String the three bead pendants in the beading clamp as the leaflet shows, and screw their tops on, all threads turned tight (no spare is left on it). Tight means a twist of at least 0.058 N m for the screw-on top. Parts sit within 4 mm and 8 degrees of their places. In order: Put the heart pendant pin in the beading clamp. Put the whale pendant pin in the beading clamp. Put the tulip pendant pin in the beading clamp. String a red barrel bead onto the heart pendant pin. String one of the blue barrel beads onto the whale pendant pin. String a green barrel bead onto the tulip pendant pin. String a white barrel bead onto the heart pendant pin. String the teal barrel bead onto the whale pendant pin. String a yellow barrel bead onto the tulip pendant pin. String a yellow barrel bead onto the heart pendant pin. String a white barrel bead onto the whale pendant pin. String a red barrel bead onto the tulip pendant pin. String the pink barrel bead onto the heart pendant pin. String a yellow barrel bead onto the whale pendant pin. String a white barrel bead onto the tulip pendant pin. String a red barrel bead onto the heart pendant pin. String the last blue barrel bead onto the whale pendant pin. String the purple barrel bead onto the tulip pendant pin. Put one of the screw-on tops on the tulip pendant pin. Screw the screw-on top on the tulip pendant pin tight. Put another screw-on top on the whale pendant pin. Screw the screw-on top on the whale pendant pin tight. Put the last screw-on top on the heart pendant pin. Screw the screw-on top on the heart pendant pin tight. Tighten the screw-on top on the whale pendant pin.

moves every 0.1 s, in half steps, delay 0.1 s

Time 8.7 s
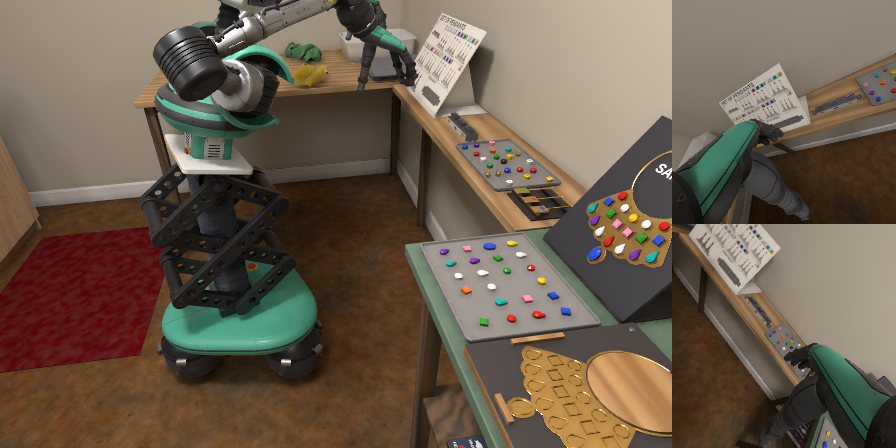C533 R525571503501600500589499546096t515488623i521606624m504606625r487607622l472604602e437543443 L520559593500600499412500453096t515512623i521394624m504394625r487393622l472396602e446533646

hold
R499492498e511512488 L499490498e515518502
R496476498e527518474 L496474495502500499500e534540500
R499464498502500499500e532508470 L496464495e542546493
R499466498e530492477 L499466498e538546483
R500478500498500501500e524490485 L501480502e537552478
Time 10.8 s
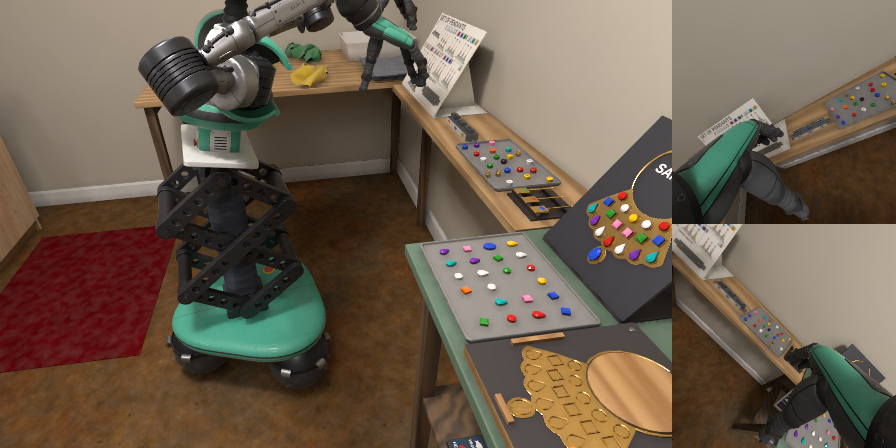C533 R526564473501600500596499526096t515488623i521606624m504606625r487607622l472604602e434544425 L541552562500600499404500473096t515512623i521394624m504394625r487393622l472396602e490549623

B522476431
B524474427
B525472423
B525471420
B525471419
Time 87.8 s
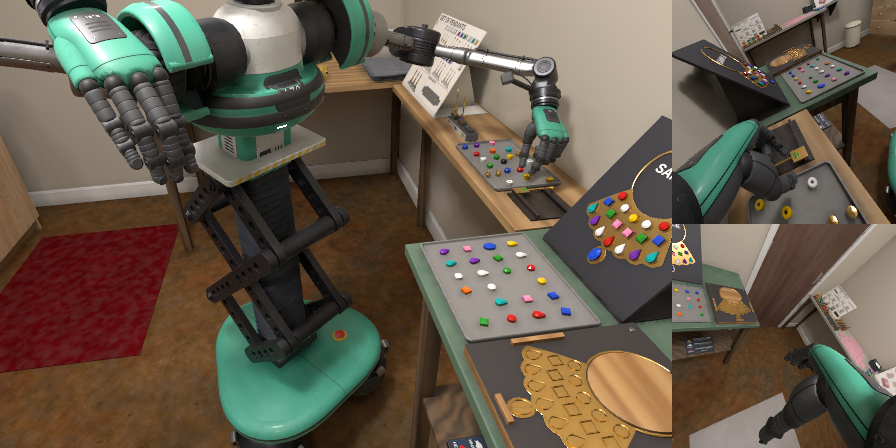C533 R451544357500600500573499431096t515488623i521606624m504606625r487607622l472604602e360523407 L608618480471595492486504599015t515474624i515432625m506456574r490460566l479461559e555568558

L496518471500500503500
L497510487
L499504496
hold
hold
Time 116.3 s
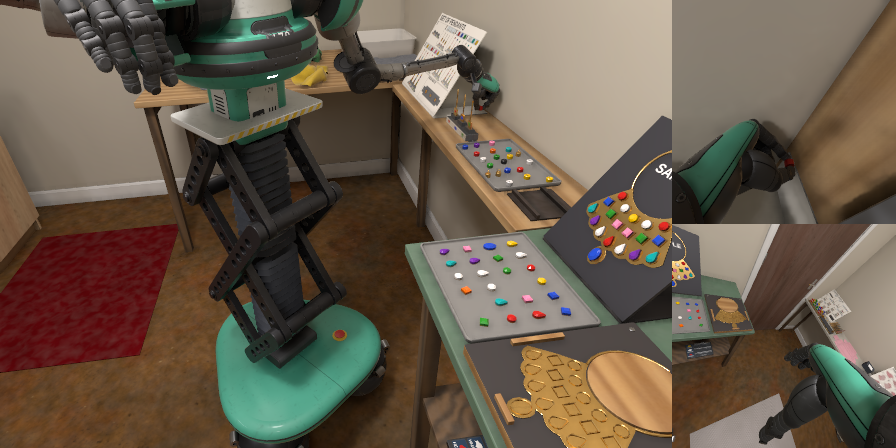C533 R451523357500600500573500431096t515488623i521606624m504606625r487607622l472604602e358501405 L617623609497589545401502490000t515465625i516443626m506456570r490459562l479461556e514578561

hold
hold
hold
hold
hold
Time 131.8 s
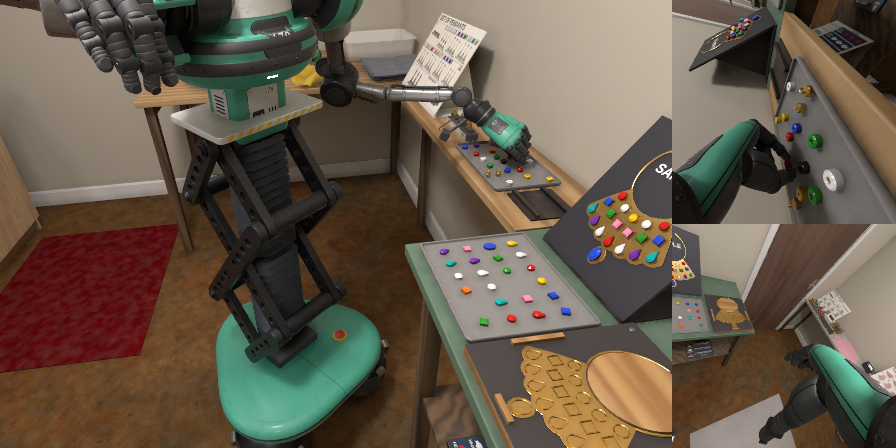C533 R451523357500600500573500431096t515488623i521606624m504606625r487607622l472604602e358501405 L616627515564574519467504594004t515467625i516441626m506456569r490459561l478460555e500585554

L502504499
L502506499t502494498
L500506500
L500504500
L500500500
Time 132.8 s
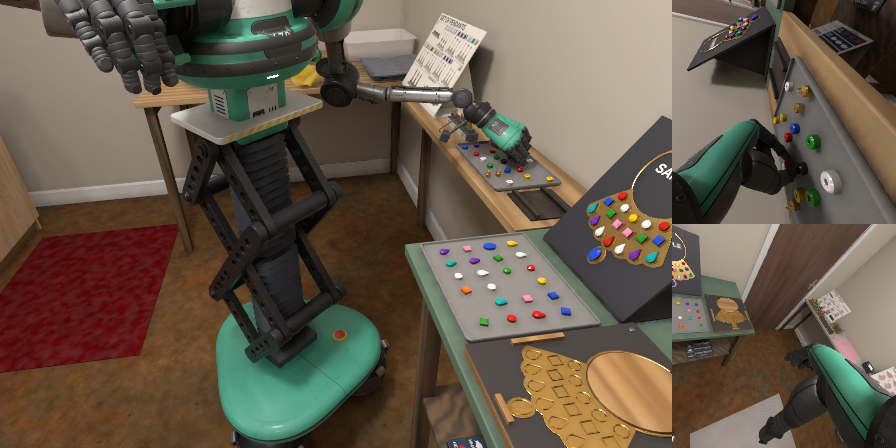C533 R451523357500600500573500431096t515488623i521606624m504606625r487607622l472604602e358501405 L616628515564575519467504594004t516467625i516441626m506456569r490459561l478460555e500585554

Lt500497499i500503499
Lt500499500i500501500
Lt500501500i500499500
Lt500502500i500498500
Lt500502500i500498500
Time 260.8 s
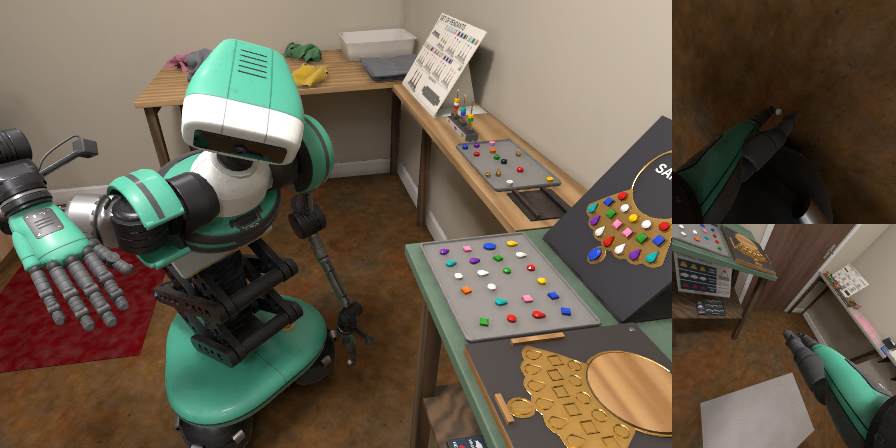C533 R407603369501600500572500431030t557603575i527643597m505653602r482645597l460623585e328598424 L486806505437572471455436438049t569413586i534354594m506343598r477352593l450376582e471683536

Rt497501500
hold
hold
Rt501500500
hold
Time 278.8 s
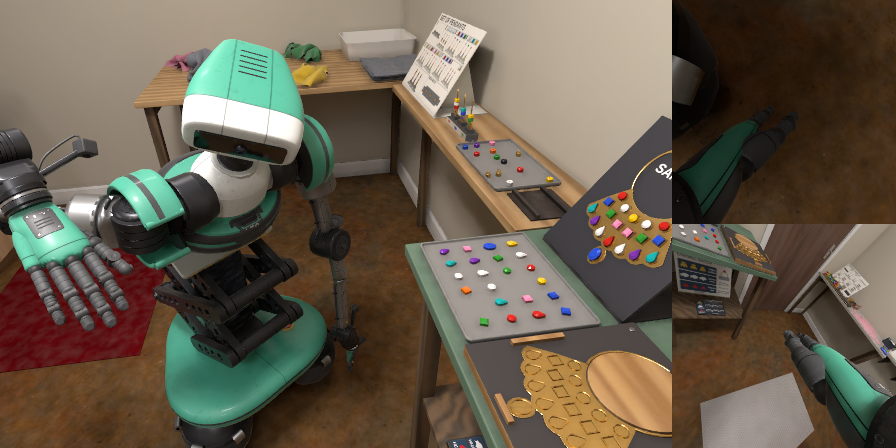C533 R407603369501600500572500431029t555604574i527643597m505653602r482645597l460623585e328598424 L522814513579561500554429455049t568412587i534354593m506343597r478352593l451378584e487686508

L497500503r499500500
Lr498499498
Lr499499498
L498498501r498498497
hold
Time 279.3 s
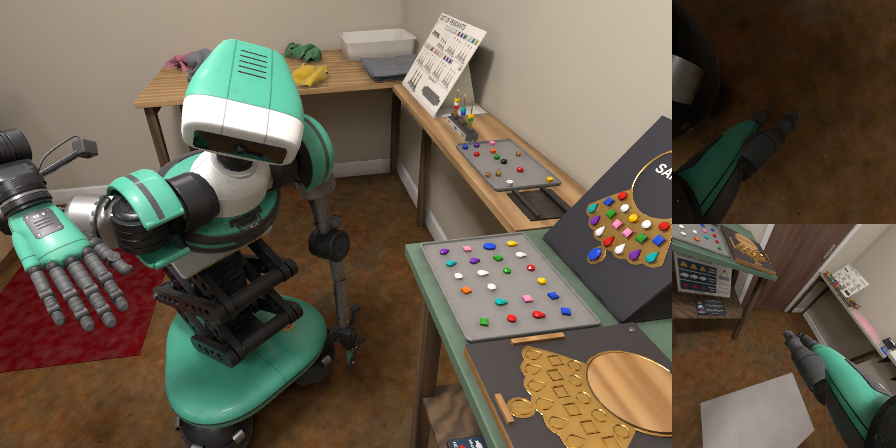C533 R407603369501600500572500431029t555604574i527643597m505653602r482645597l460623585e328598424 L522814514579561500555430455049t568412587i534354593m506343597r478353595l451378584e488686509

Lr498497496
hold
hold
Lr498498496
hold
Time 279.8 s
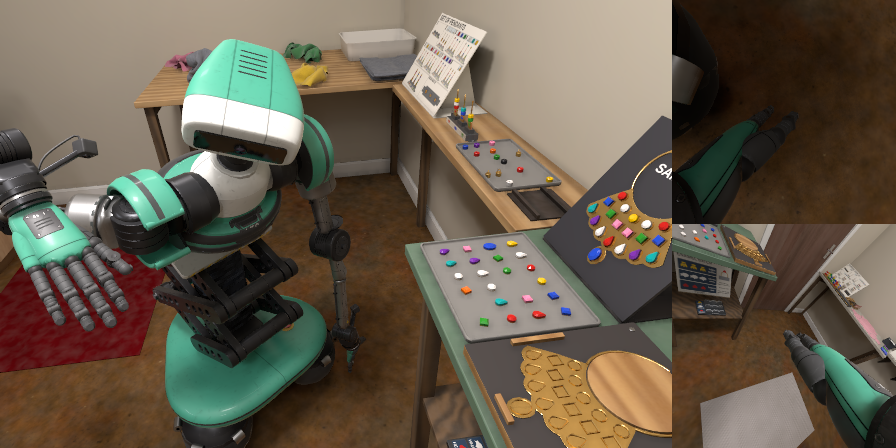C533 R407603369501600500572500431029t555604574i527643597m505653602r482645597l460623585e328598424 L522814514579561500554429455049t568412587i534354593m506343597r477352593l451377584e488686509

Lr498498495
hold
L500500500r498497494
Lr498497494
Lr498496493
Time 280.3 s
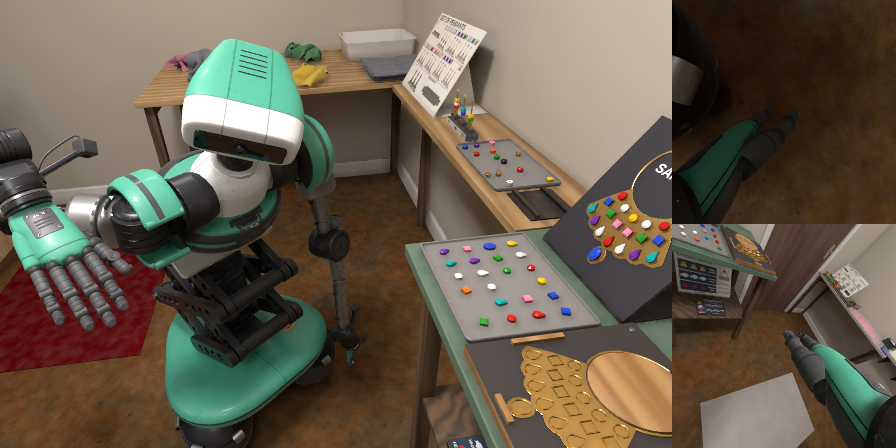C533 R407603369501600500572500431029t555604574i527643597m505653602r482645597l460623585e328598424 L522814514579561500554429455049t568412587i534354593m506343597r477352594l451377583e488686509

Lr498496492
Lr498495491l500499498
Lr498495490
Lr501500500
Lt500499499r501500501l500499498
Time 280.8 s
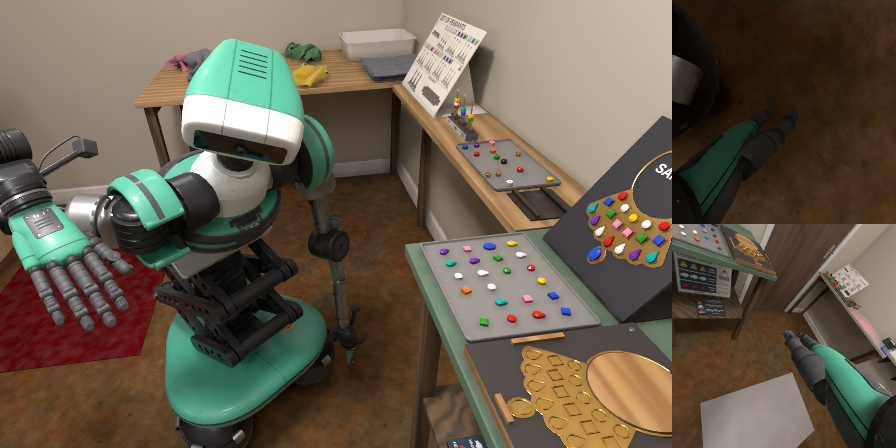C533 R407603369501600500572500431029t555604574i527643597m505653602r482645597l460623585e328598424 L522814514580561500554429455049t568412587i534354593m506343597r476350590l451378585e488686509

Lt497494495i497501501m499500500
Lt496491493i495501501m498502502r502502503l502499499
L501498502499500498500t491487490i494502502m499503503r503502503l505497498
Lt491490492i495502502m499502502r503502503l507499500
Lt491493495m499503503r504503504l507499500
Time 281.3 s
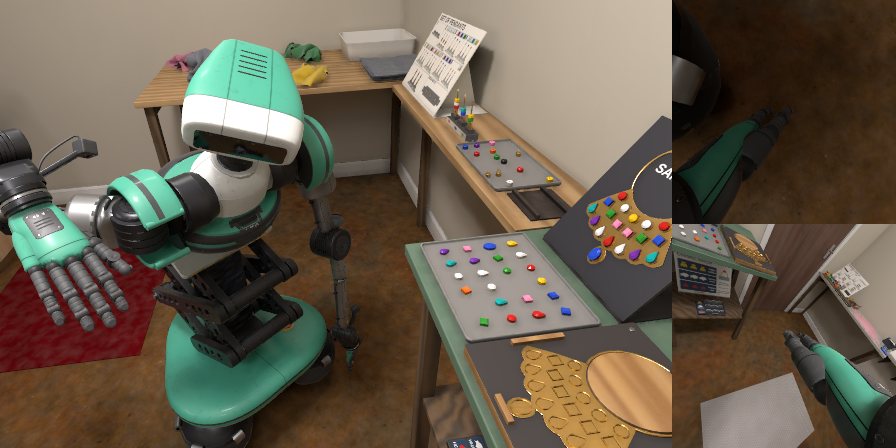C533 R407603369501600500572500431029t555604574i527643597m505653602r482645597l460623585e328598424 L522814514579561500555430455035t561400576i528356596m505344599r480352594l456377585e489686511

Lm499502503l504500500
Lt497498499r502502503
L502500499t499499500m498502503r501501501
Lm498503504r501500500
hold
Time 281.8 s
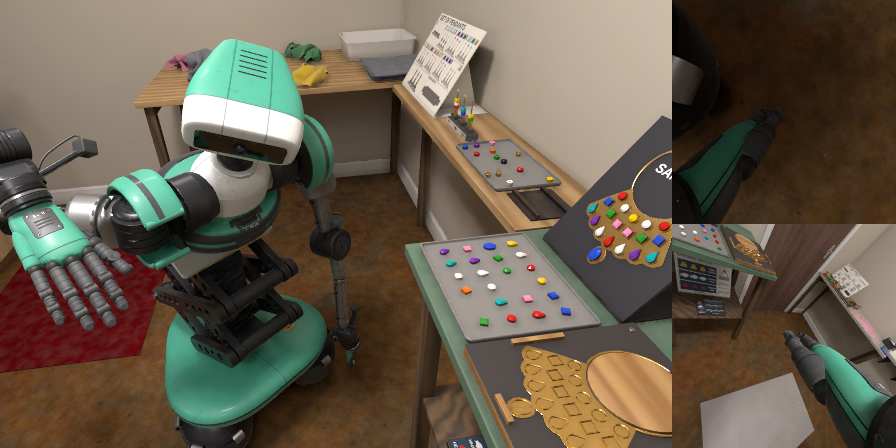C533 R407603369501600500572500431029t555604574i527643597m505653602r482645597l460623585e328598424 L522814514579561500555430455030t556396574i526357596m506345600r482356599l460377585e488686510

Lm497503503r500499498
Lt501500500m497502502r500498497
Lr500496495
Lm496504504r500496495
hold
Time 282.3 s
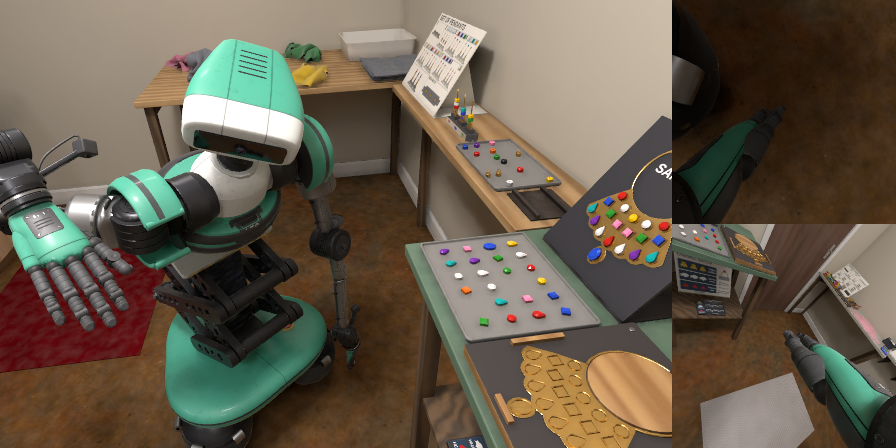C533 R407603369501600500572500431029t555604574i527643597m505653602r482645597l460623585e328598424 L522814514579561500555430455031t557396574i526357596m506345600r482356599l460377585e488686510

Lt499500500m496505505r500499499
Lr500499498
Lr500499498
Lm495505506r500499498
Lr500498496
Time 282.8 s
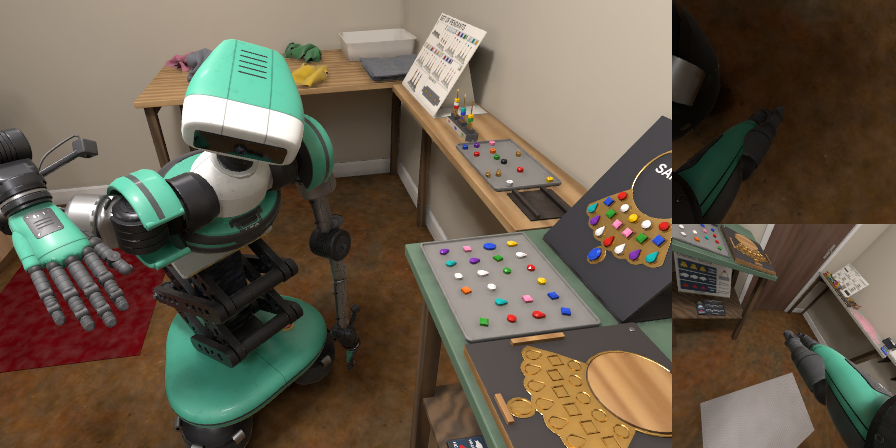C533 R407603369501600500572500431029t555604574i527643597m505653602r482645597l460623585e328598424 L522814514579562500555430455030t556396574i526357596m505346601r482357601l460377585e488686510

Lr500500499
Lr500497496
Lr500497495
Lm495505506r500496495
hold
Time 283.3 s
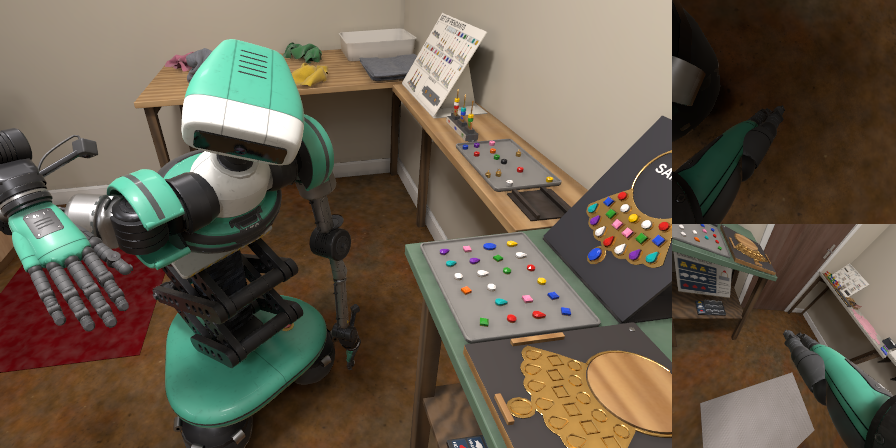C533 R407603369501600500572500431029t555604574i527643597m505653602r482645597l460623585e328598424 L522814514579562501555430454030t556396574i526357596m505346602r482358601l460377585e489686510

Lm495505505r500497495
Lm495507507r501496494
Lr501496494
L504498499m495505504r501496493
L504496499r501496493
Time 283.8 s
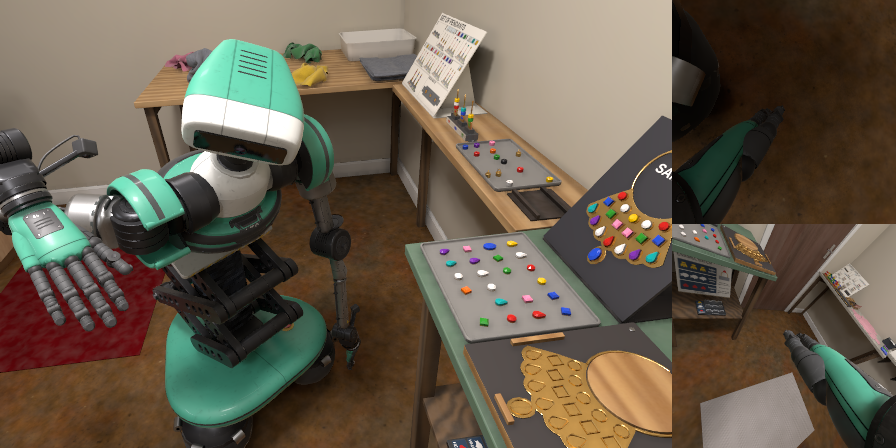C533 R407603369501600500572500431029t555604574i527643597m505653602r482645597l460623585e328598424 L522814514579562501555430454029t556396574i526357596m504348603r482357600l460377585e489686510

L502496499r501496493
L500496500m497503503r502497493
Lr502497493
Lm498501501r503499496
L500500500r503498495
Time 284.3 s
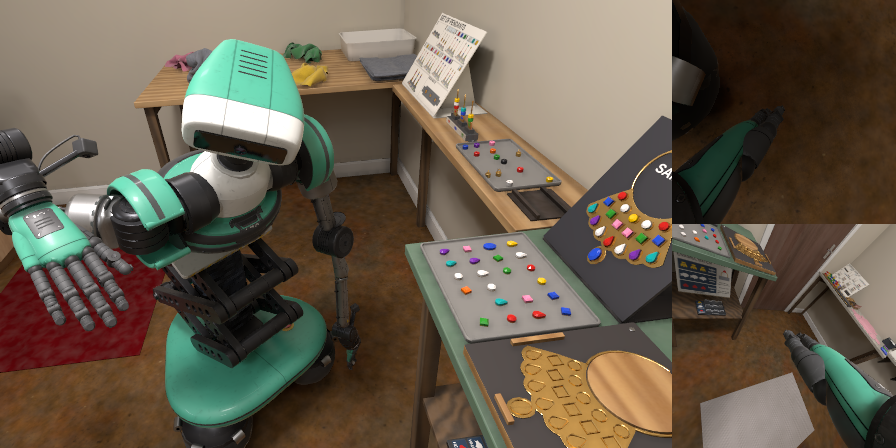C533 R407603369501600500572500431029t555604574i527643597m505653602r482645597l460623585e328598424 L522814514580561500554429455027t556396574i526357596m503352607r481354593l460377585e490686513

Lm499498498r503499497
Lm499497497r503499498
Lm499497497r503500501
Lm499497497r503500502
Lm499497497r503501503
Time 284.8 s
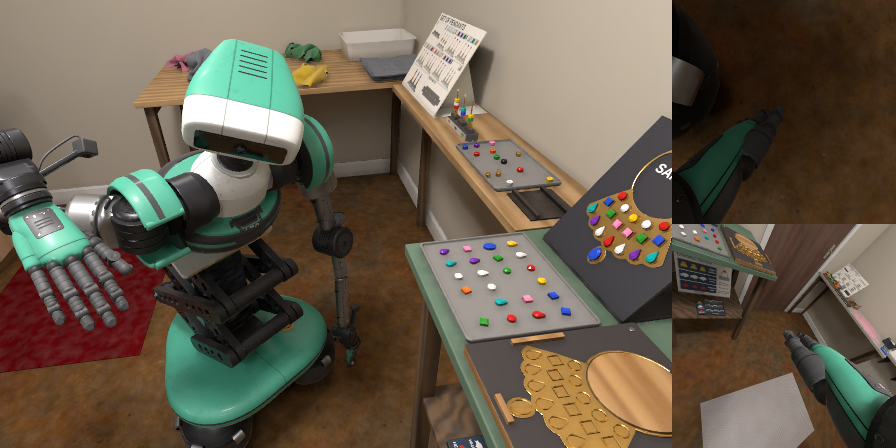C533 R407603369501600500572500431029t555604574i527643597m505653602r482645597l460623585e328598424 L522814514580561500554429455028t556396574i526357596m503350605r482352590l460377585e490686512

Lm499496496r503502504
Lm499496496
Lm499496496r502502504
Lm498498497
Lr502502503
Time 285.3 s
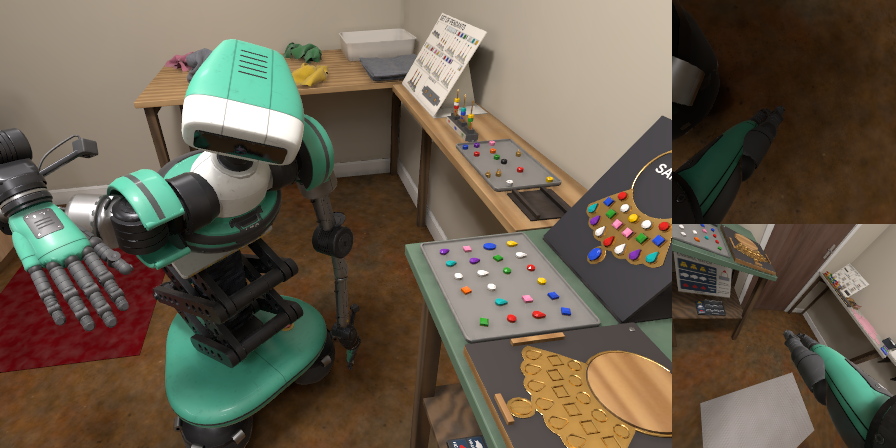C533 R407603369501600500572500431029t555604574i527643597m505653602r482645597l460623585e328598424 L522814514580561500554429455031t556396574i526357596m505344599r482353594l460377585e490686512

Lm497501501r502502503
Lm497502502r502502503
Lm497498496r502502503
Lr502502503
Lm498495493
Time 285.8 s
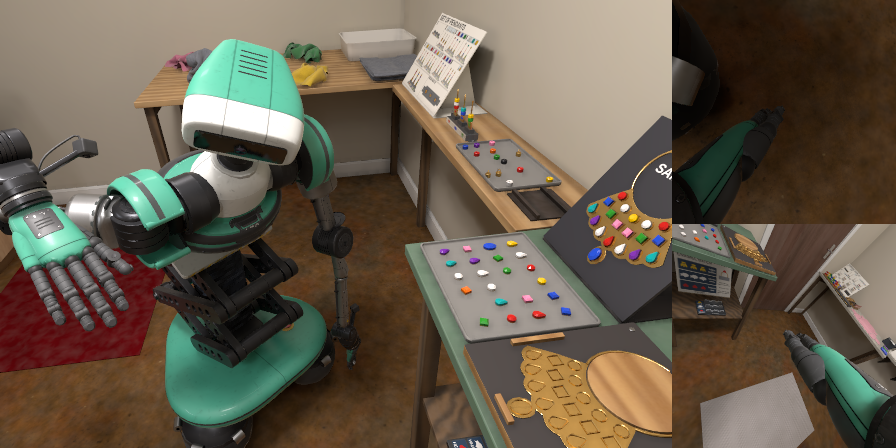C533 R407603369501600500572500431029t555604574i527643597m505653602r482645597l460623585e328598424 L522814514580561500554429455029t556396574i526357596m505349605r482356598l460377585e490686512

Lm498496493
Lm498496493
Lm497496493
Lm497497493
Lm497501498
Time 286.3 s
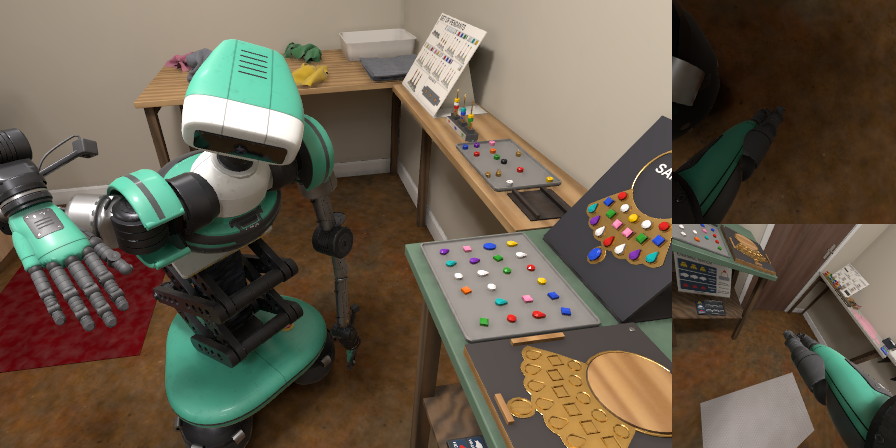C533 R407603369501600500572500431029t555604574i527643597m505653602r482645597l460623585e328598424 L522814514580561500554429455031t556396574i526357596m504345600r482356599l460377585e490686512

Lm498500497
Lm498499495
Lm498499497
Lm498499498r502499499
Lm499500501
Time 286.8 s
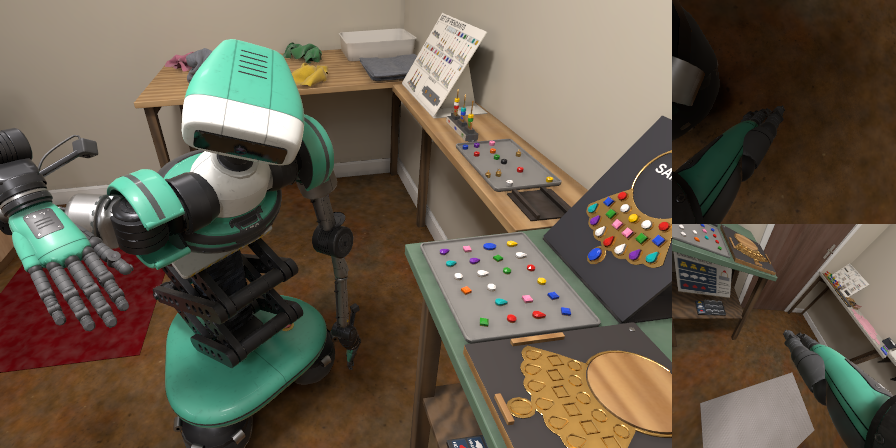C533 R407603369501600500572500431029t555604574i527643597m505653602r482645597l460623585e328598424 L522814514580561500554429455031t556396574i526357596m503344595r483357600l460377585e490686512

Lm499500502r501500500
Lm500501503
Lm500501503r501500499
Lm500502503
Lm500502503r501498497
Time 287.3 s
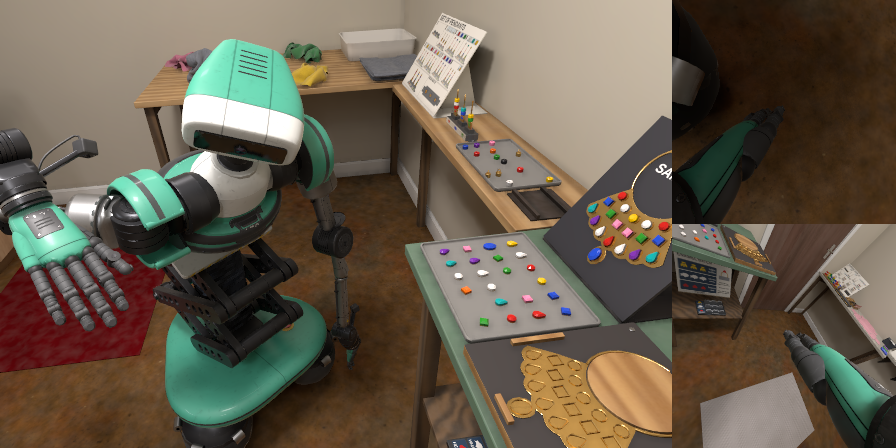C533 R407603369501600500572500431029t555604574i527643597m505653602r482645597l460623585e328598424 L522814514580561500554429455031t556396574i526357596m504344598r483357600l460377585e490686512

Lm500502503r500497496
Lm499502503
Lm499502503
Lm499502503
Lm499502503
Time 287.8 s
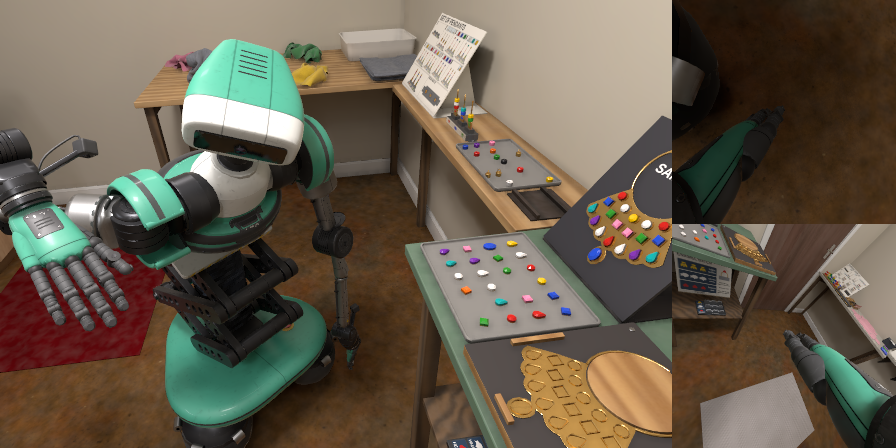C533 R407603369501600500572500431029t555604574i527643597m505653602r482645597l460623585e328598424 L522814514580561500554429455030t556396574i526357596m505346601r482355596l460377585e490686512

Lm498502504
hold
Lm498501502
Lm498503503
Lm498504504
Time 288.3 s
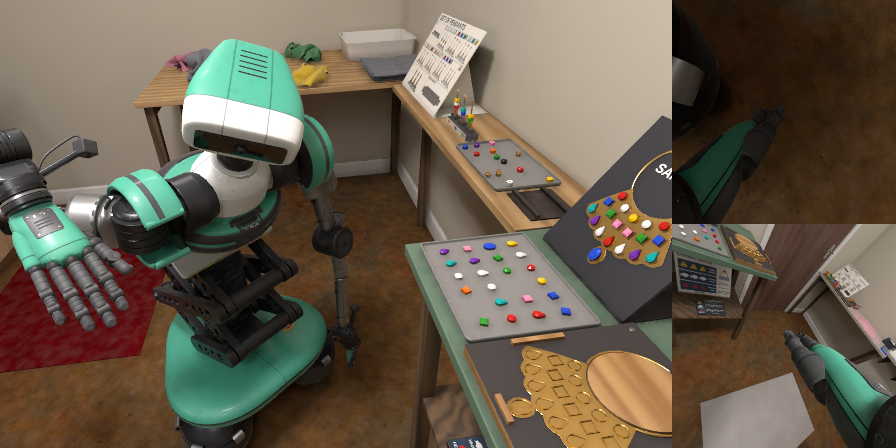C533 R407603369501600500572500431029t555604574i527643597m505653602r482645597l460623585e328598424 L522814514580561500554429455029t556396574i526357596m505348605r482355596l460377585e490686512

Lm498499499r502499500
Lm498496496
L500498500m498495494r502499500
L500494500m498497496
L500494500m498499498r502499499
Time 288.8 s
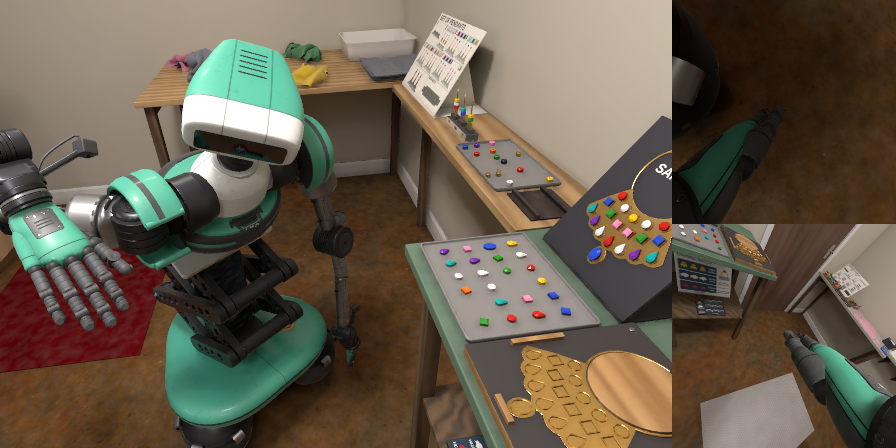C533 R407603369501600500572500431029t555604574i527643597m505653602r482645597l460623585e328598424 L522813514580561500554429455030t556396574i526357596m505347603r482353595l460377585e492686514

L501494502
L500494500r502501501
L501494502
L498494501r502500500
L498494501m498497495r502500500
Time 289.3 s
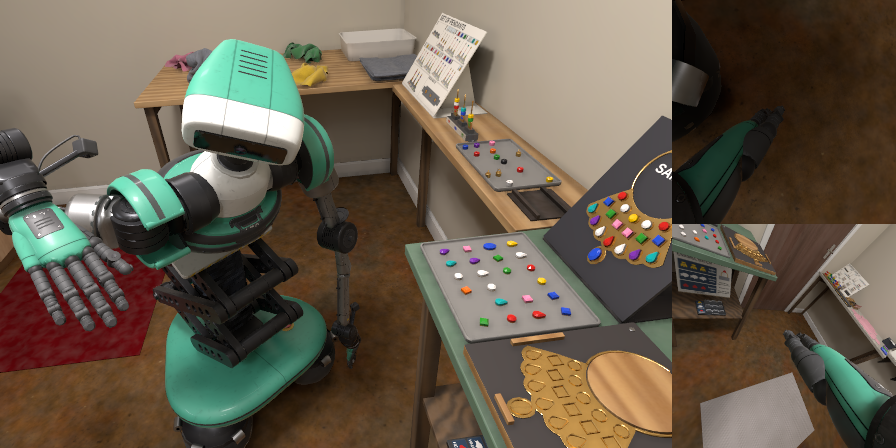C533 R407603369501600500572500431029t555604574i527643597m505653602r482645597l460623585e328598424 L522812514580561500554429455029t556396574i526357596m504349605r482354596l460377585e494685517

L500496500m498497494
Lm498496494
Lm498496493r503501501
Lm498495492r503502501
Lm498495491r503502502
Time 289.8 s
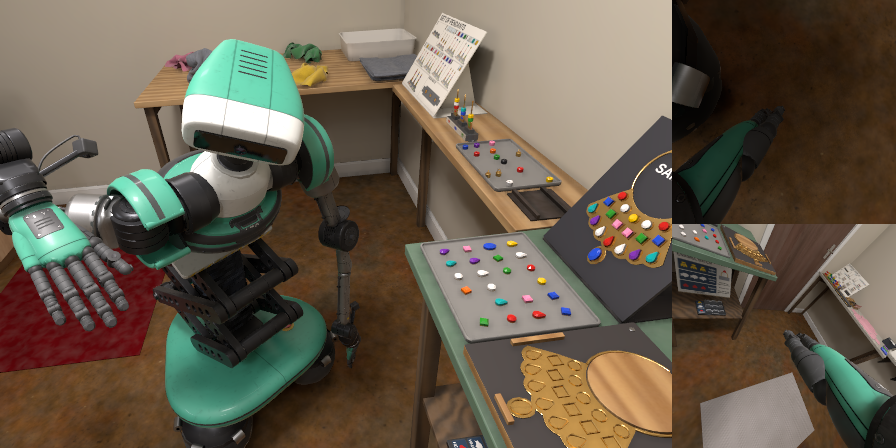C533 R407603369501600500572500431029t555604574i527643597m505653602r482645597l460623585e328598424 L522811514580560500554429455029t556396574i526357596m504347603r482354597l460377585e495685518

Lm498494490r502502502
Lm498494489r502502502
Lm497494489
Lm497495490r502502501
Lm498495490r502501501
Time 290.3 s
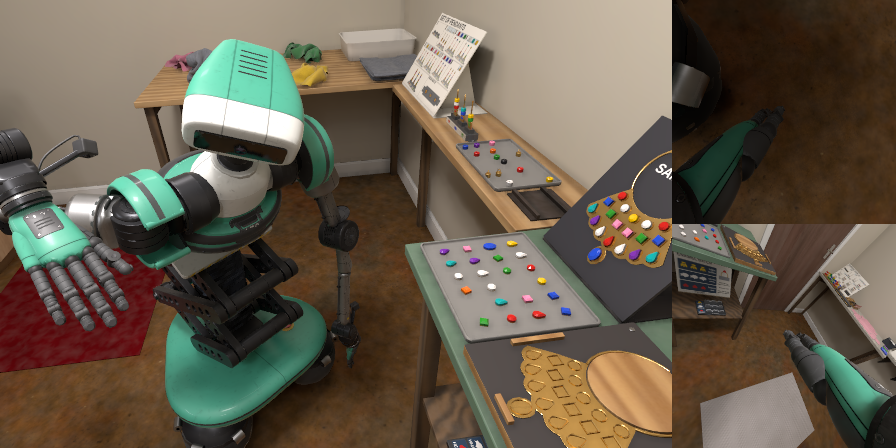C533 R407603369501600500572500431029t555604574i527643597m505653602r482645597l460623585e328598424 L522811514580560500554429455033t556396574i526357596m503341595r483358599l460377585e495685518

Lm499496491
Lm499497492
Lm500498494r500499500
Lm500499496
Lm501502503r498497498
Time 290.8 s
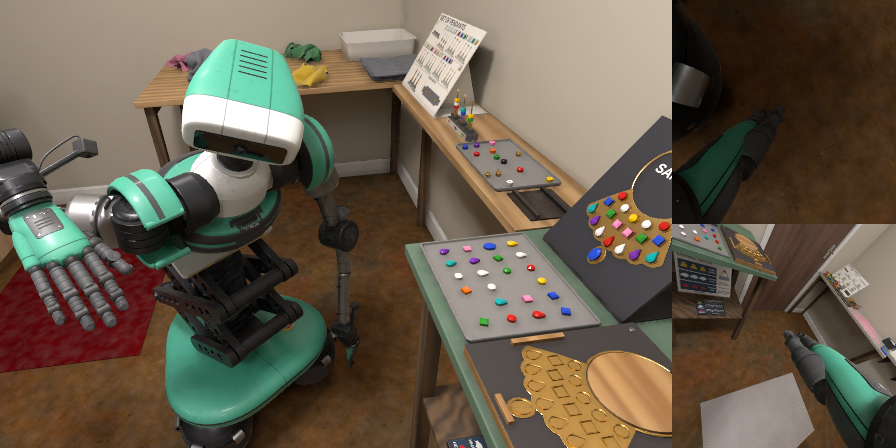C533 R407603369501600500572500431029t555604574i527643597m505653602r482645597l460623585e328598424 L522811514580560500554429455034t556396574i526357596m503339591r484357600l460377585e495685518

Lm502504506r498498498
L500498500m501504506
hold
Lt502501501i500500501
Lt520515506i499503503m500502501
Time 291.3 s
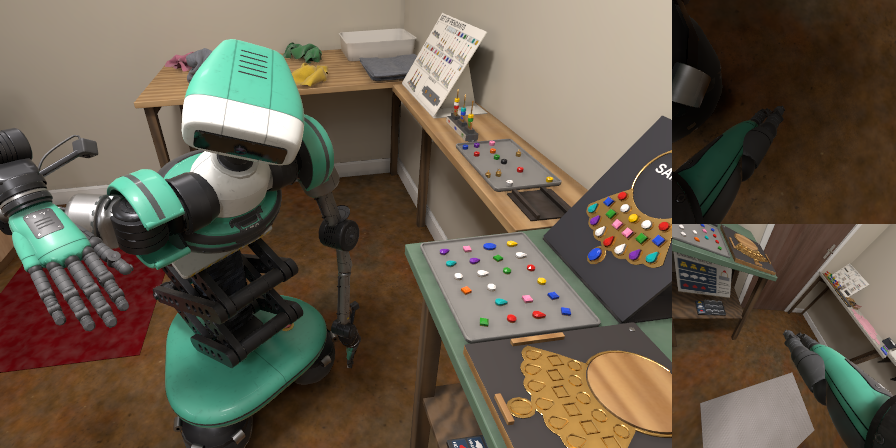C533 R407603369501600500572500431029t555604574i527643597m505653602r482645597l460623585e328598424 L522811514580561500554429455031t556397574i526357596m504345600r482355598l460377585e495684518

Lt530546522i497507507m500509506r501503502l501500500
Lt515580536i495511508m500516508r503505503l504499499
Lt476601536i496508506m500524508r505511505l508499500
Lt435597514i497507504m500515500r504510504l508500500
Lt442562499l506500500
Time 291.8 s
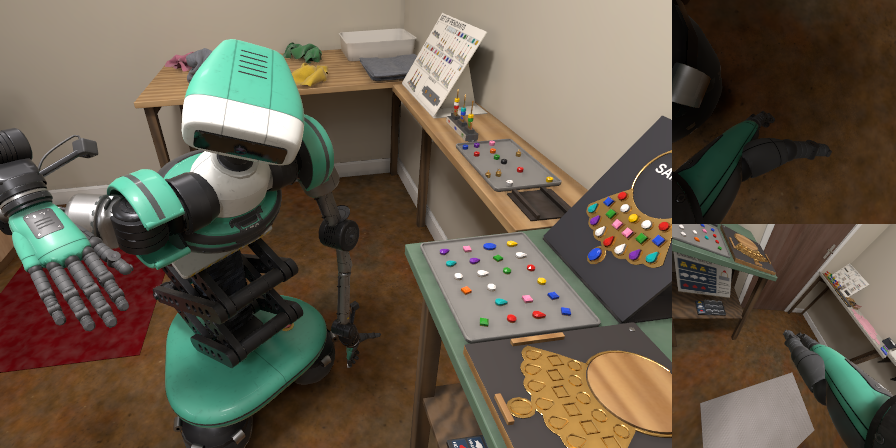C533 R407603369501600500572500431029t555604574i527643597m505653602r482645597l460623585e328598424 L522811514580561500554429455096t554503618i521368606m504369611r487366604l467376585e495684518

Lt464531490i500502501r501503501l502499499
Lt486513492l501499500
Lt496506494l501499499
Lt496503496
Lt498501498
